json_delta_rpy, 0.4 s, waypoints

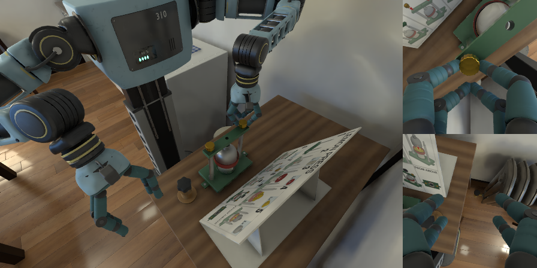R 444 -277 260, 49 10 -86, 20 -98 0, 69, tips 19 -43 131, 19 42 131, -19 43 131, -19 -42 131. L 378 118 202, 0 0 -100, -69 -72 0, 19, tips 18 17 130, 19 -18 130, -19 -4 130, -19 5 130. Base. Camera 655 -251 620, -56 40 -73, 64 76 -7

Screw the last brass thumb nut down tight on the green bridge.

{"right": {"position": {"x": -0.1, "y": -0.1, "z": 0.0}, "rotation": {"roll": 0.2, "pitch": 0.3, "yaw": 0.0}, "thumb": {"thumb_x": 0.0, "thumb_y": -0.2, "thumb_z": 0.5}, "index": {"index_x": 0.0, "index_y": 0.9, "index_z": -0.4}, "middle": {"middle_x": 0.0, "middle_y": 0.0, "middle_z": -0.5}, "ring": {"ring_x": 0.0, "ring_y": -0.9, "ring_z": -0.4}}, "left": {"position": {"x": 7.6, "y": 5.1, "z": 1.7}, "rotation": {"roll": 0.0, "pitch": -0.2, "yaw": -27.1}, "grip": 0.04, "thumb": {"thumb_x": -0.2, "thumb_y": -29.0, "thumb_z": -17.1}, "index": {"index_x": 0.0, "index_y": 42.8, "index_z": -30.6}, "middle": {"middle_x": 0.0, "middle_y": 38.9, "middle_z": -34.9}, "ring": {"ring_x": 0.0, "ring_y": -39.0, "ring_z": -34.0}}, "base": {"forward": -0.1, "left": 0.0, "turn_left": 0.0}}
